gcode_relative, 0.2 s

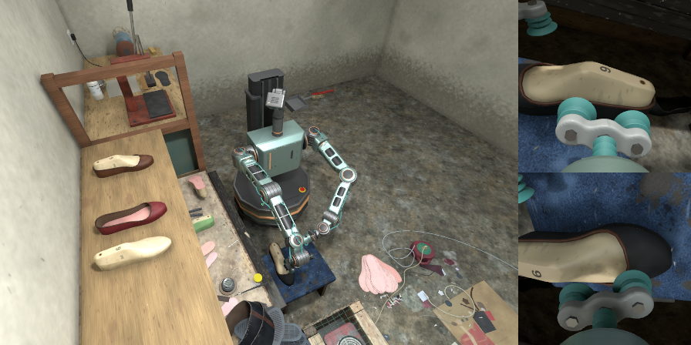R 672 -235 357, -31 -7 -95, 94 13 -32, 40. L 572 -149 340, -7 -92 -37, -100 8 1, 40. Camera 1228 -645 1720, -65 29 -71, 41 91 -1

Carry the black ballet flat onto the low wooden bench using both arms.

T1 G91 G1 X0.6 Y0.8 Z-2.2 A0.7 B-0.1 C0.1 S40.0
T2 G91 G1 X1.1 Y0.5 Z-4.6 A0.6 B-0.4 C0.7 S40.0
